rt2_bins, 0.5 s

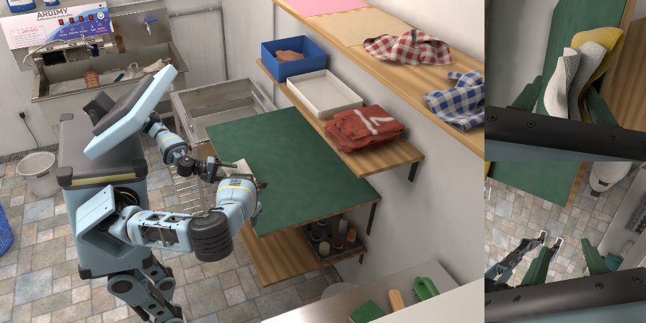R 401 -194 1053, 9 18 -98, 58 -81 -9, 50. L 456 187 938, 93 -23 -29, -30 0 -95, 68. Base. Camera 147 -1102 2092, 21 74 -64, 95 -31 -5

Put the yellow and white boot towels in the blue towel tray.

0 128 128 128 128 128 128 138 130 128 127 128 128 128 98 128 128 128
